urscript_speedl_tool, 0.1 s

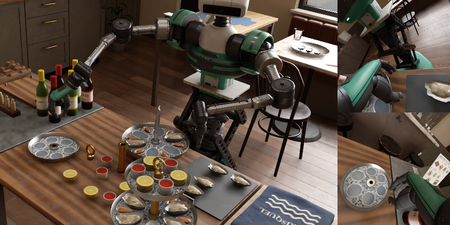R -389 923 1656, 1 100 1, -92 1 -39, 16, tips 15 31 124, 24 62 125, 7 62 125, -10 40 66, -21 39 60. L 219 948 1569, 0 100 1, -13 1 -99, 64, tips 14 -8 124, 24 -86 125, 7 -86 125, -9 -40 66, -22 -39 59. Base. Camera 1061, 4 46 88, 100 -9 0

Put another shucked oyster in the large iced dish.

speedl(in_tool([0.000, 0.000, 0.000, 0.00, 0.00, 0.00]), a=5) # right
rq_move(212) # right
set_thumb([0.000, 0.000, 0.000]) # right
set_index([0.000, 0.000, 0.000]) # right
set_middle([0.000, 0.000, 0.000]) # right
set_ring([0.000, 0.000, 0.000]) # right
set_little([0.000, 0.000, 0.000]) # right
speedl(in_tool([0.204, 0.081, 0.043, 0.01, 0.02, 0.98]), a=5) # left
rq_move(85) # left
set_thumb([0.000, 0.000, 0.000]) # left
set_index([0.000, 0.000, 0.000]) # left
set_middle([0.000, 0.000, 0.000]) # left
set_ring([0.000, 0.000, 0.000]) # left
set_little([0.000, 0.000, 0.000]) # left
set_base([0.000, 0.000, 0.00])
